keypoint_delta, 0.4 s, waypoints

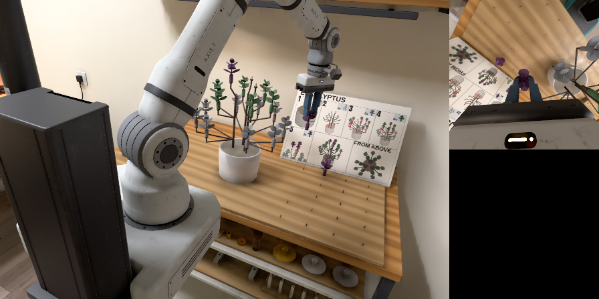R 296 338 910, 1 100 0, -93 1 -37, 19. Base. Camera 1466, 3 48 88, 100 -5 0

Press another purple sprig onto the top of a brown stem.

R398383527483499483515499514 B500500500
